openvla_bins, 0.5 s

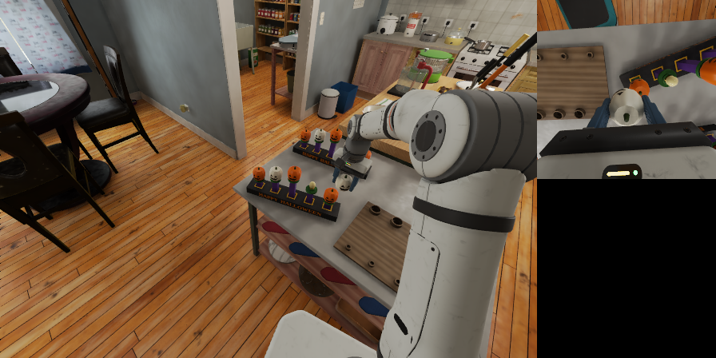R 267 15 744, 1 71 71, -76 -46 47, 54. Base. Camera 745, 0 -71 -71

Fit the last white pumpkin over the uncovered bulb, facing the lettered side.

64 105 168 127 170 170 120 128 128 128
